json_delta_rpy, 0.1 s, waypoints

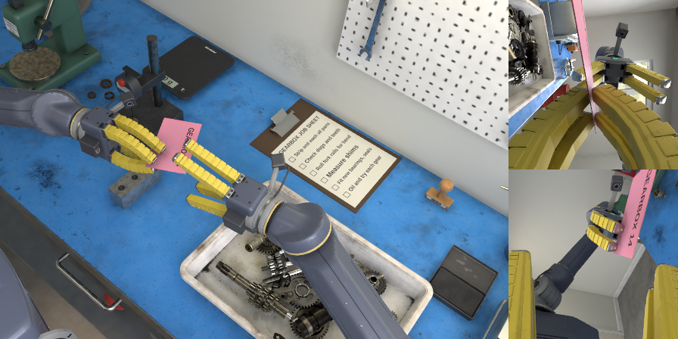R 430 -9 300, -16 99 -4, 18 -1 -98, 110. L 438 72 259, 24 -97 1, 0 1 100, 0. Camera 30 -451 1063, 50 37 -78, 66 -75 7

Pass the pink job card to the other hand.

{"right": {"position": {"x": 32.7, "y": -4.1, "z": -24.6}, "rotation": {"roll": 1.4, "pitch": 6.6, "yaw": -7.5}}, "left": {"position": {"x": -0.1, "y": -0.2, "z": -0.4}, "rotation": {"roll": 0.3, "pitch": 0.2, "yaw": 0.4}}}
